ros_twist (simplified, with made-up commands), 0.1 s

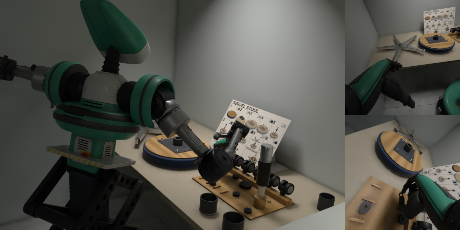R 476 -333 82, 1 -1 -100, 59 81 0, 3, tips 18 33 107, 19 58 108, 7 44 67, -10 42 59, -22 40 54. L 371 524 229, -15 -46 -88, -96 29 0, 96, tips 15 12 123, 21 -106 124, 4 -106 125, -12 -107 122, -28 -104 102. Base. Camera -989 -841 761, 85 44 -29, 48 -88 5

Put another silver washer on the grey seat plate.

right_twist: {linear: {x: 0.084, y: 0.234, z: 0.118}, angular: {x: 0.04, y: 0.04, z: 0.08}}
right_gripper: {position: 0.000}
right_thumb: {thumb_x: 0.000, thumb_y: 0.000, thumb_z: 0.000}
right_index: {index_x: 0.000, index_y: 0.000, index_z: 0.000}
right_middle: {middle_x: 0.000, middle_y: 0.000, middle_z: 0.000}
right_ring: {ring_x: 0.000, ring_y: 0.000, ring_z: 0.000}
right_little: {little_x: 0.000, little_y: 0.000, little_z: 0.000}
left_twist: {linear: {x: 0.000, y: 0.000, z: 0.000}, angular: {x: 0.00, y: 0.00, z: 0.00}}
left_gripper: {position: 0.096}
left_thumb: {thumb_x: 0.000, thumb_y: 0.000, thumb_z: 0.000}
left_index: {index_x: 0.000, index_y: 0.000, index_z: 0.000}
left_middle: {middle_x: 0.000, middle_y: 0.000, middle_z: 0.000}
left_ring: {ring_x: 0.000, ring_y: 0.000, ring_z: 0.000}
left_little: {little_x: 0.000, little_y: 0.000, little_z: 0.000}
cmd_vel: {linear: {x: 0.000, y: 0.000}, angular: {z: 0.00}}
